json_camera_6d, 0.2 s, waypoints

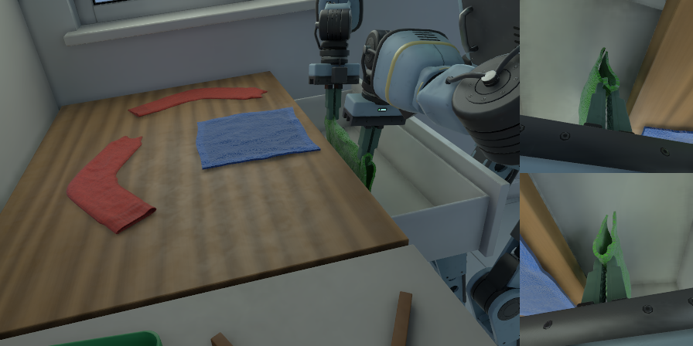R 178 -143 1022, 1 97 25, 98 -6 19, 4. L 214 -39 846, -7 85 53, -98 5 -20, 4. Base. Camera 1225, -10 -85 -51
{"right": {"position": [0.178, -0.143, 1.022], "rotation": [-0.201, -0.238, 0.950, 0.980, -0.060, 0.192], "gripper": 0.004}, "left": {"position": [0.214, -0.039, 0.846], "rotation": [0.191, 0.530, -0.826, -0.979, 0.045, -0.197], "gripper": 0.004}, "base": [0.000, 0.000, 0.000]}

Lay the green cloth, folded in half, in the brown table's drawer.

{"right": {"position": [0.190, -0.103, 1.046], "rotation": [-0.206, -0.236, 0.950, 0.978, -0.037, 0.203], "gripper": 0.000}, "left": {"position": [0.225, 0.001, 0.871], "rotation": [0.189, 0.532, -0.826, -0.978, 0.023, -0.210], "gripper": 0.000}, "base": [0.000, 0.000, 0.000]}
